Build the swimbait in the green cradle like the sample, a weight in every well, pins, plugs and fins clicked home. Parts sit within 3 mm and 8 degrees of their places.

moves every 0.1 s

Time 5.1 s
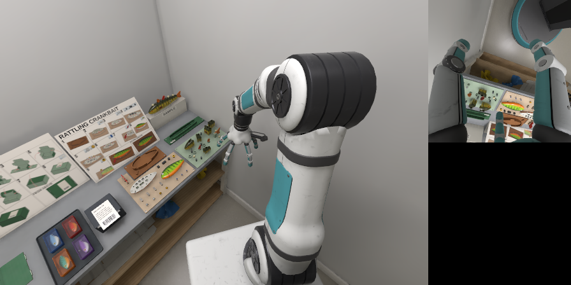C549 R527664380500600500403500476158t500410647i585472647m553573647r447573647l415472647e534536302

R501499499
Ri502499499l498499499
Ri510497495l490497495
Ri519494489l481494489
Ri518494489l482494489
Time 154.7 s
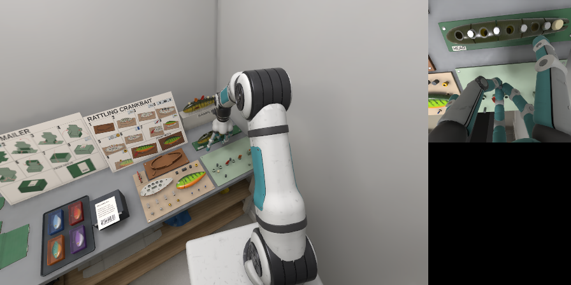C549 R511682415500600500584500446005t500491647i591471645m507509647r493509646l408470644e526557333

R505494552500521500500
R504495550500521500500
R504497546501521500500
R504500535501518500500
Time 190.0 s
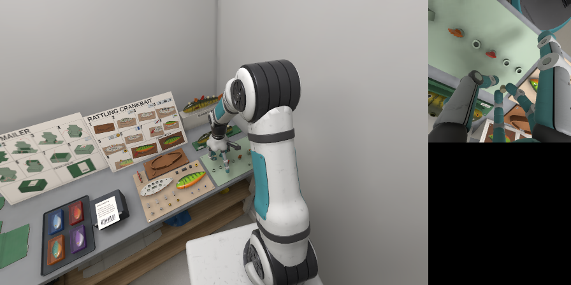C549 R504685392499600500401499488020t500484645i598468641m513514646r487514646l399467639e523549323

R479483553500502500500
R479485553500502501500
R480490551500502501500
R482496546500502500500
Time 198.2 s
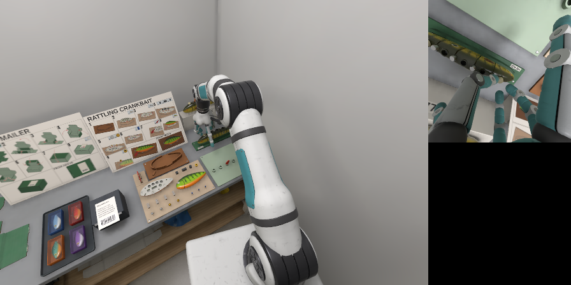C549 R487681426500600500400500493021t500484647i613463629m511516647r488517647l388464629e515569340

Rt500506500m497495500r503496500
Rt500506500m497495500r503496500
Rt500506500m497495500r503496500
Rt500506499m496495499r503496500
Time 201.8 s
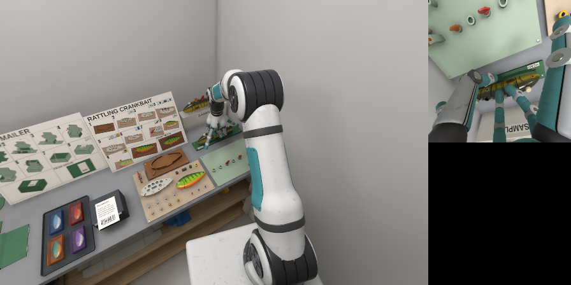C549 R507678418505600504438500579023t500480647i612463629m511516646r488516646l389464631e523558333

R529503488503533500500
R530504488503534500500
R530504488503534500500l498500498
R529504488504533500500
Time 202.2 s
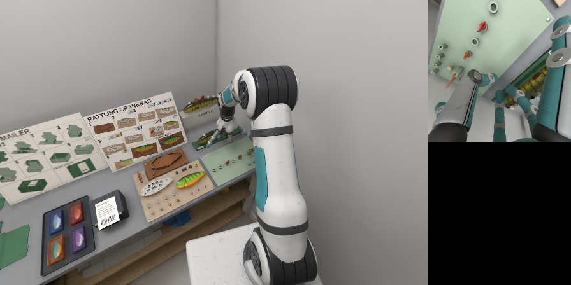C549 R520680413507600506485496599024t500480647i612463629m511516646r488516646l388463630e528554330

R529505488504533500500
R529506488504533500500
R529506489505533501500
R528506488505534501500l497499497
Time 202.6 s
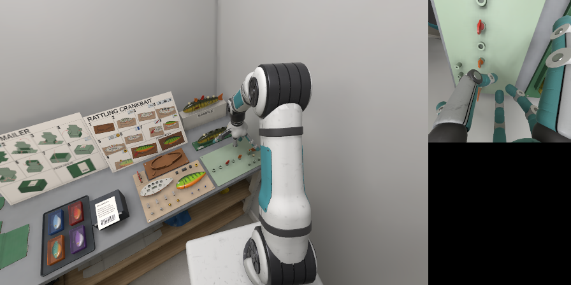C549 R532683408510599508534489593024t500480647i612463629m511516646r488516646l389464631e532552328

R529506488505534501500
R528506489505533501500
R527506489505533501500l498499498
R526507489505533501500
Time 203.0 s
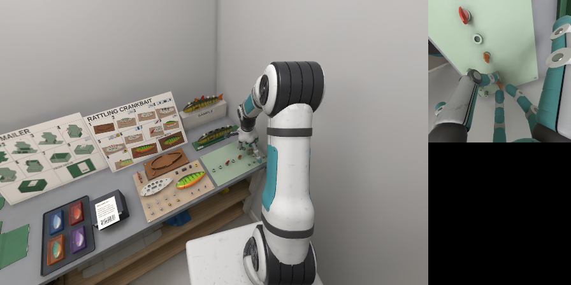C549 R544686403513599509576484563024t500480647i612463629m511516646r488516646l388464630e537551326

R524508490506532501500
R520508491506530502500
R514507493505524502500
R508505496503517501500
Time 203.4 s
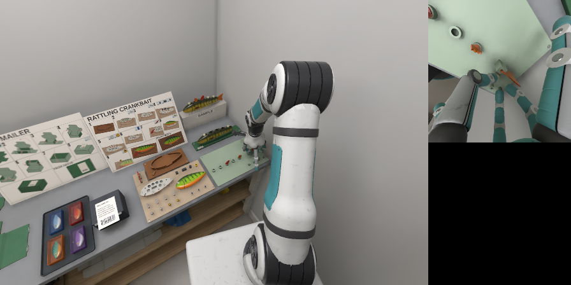C549 R553689400515598511596483523024t500480647i612463629m511516646r488516646l387463629e540550326

R503503498501509500500l501500500
hold
Rl500500499
Rl498499498
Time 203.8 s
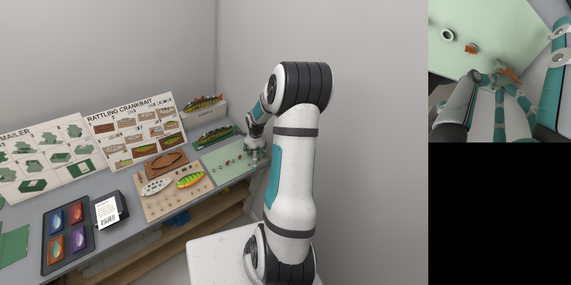C549 R554690399516598511597483515024t500480647i612463629m511516646r488516646l391464632e540551327

R501500499l498499498
R501505499
R501510499l496499496
R500513500l496499496
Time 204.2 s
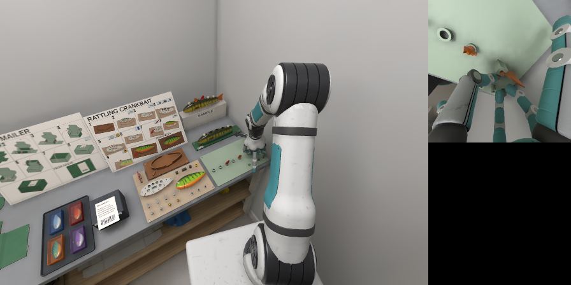C549 R554693399516598511597483516024t500480647i612463629m511516646r488516646l390464632e540552328

R500513500
R500511499l497499497
R501509499
R501506499
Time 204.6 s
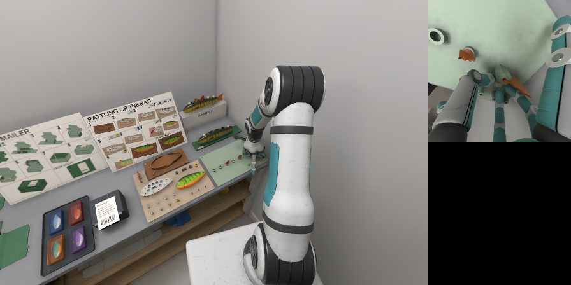C549 R554698399516598511597483516024t500480647i612463629m511516646r489516646l390464632e540555331

R500503500
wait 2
Rt500501500m500499500r500499500
Rt500504500m498496500r502497500
hold
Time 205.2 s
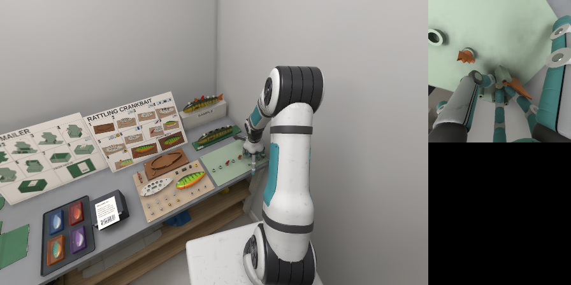C549 R554699400516598511597483516021t500482646i612463629m511515646r489515646l390464632e540556332

Rt500504500m497496500r502496500
Rt500504500m497496500r502496500
R501499499t500504500m497496500r503496500
Rt500504500m497496500r503496500
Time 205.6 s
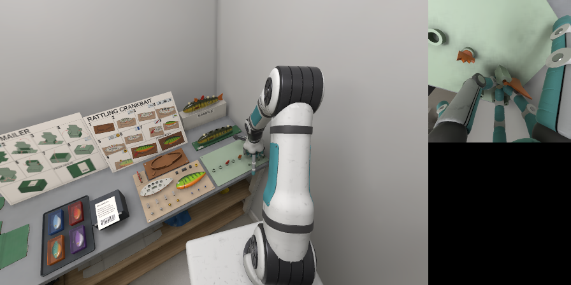C549 R554699400516598511597483516011t500487647i612463629m508511647r492511647l390464632e541556332

Rt500502499m499498499r501499499
Rt500505496i497501503m497496496r503496496l499500499
Rt500509494i495502505m495493494r505493494l502501502
Ri494502505l505502505
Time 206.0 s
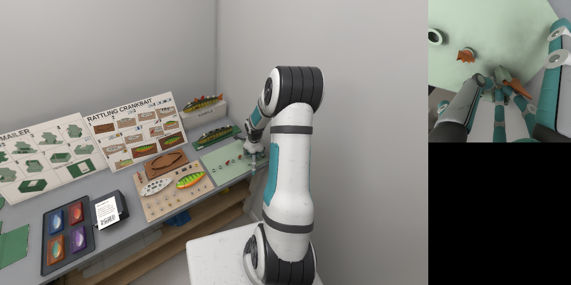C549 R554699400516598511597483516009t500488646i609464632m508510646r492510646l392465634e541556332

Ri494502505l506502505
Ri494502505r504494496l506502505
Ri494502505l505502504
Ri494502504
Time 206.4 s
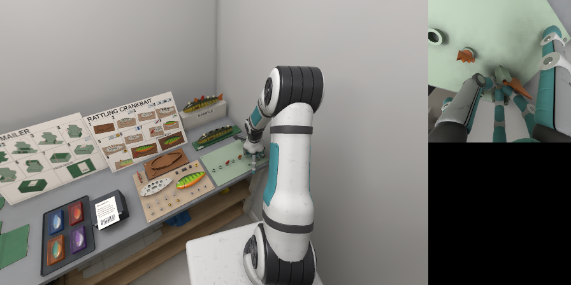C549 R554699400516598511597483516009t500488646i602467638m508510646r492510646l399467639e541556332

R500497499i494502504m495495496
R500485499500499500500i494502504
R499470501500496500500i494502504
R494457506499491501500
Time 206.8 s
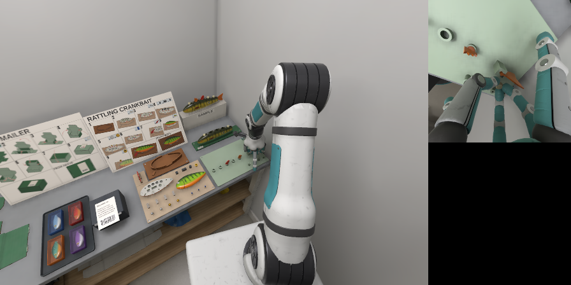C549 R553690400515598512596483520009t500488646i595469643m507510646r492510646l400468640e540552328

R488452511499485501500
R480458519498478501500
R473469526498474501500
R469482531498472501500
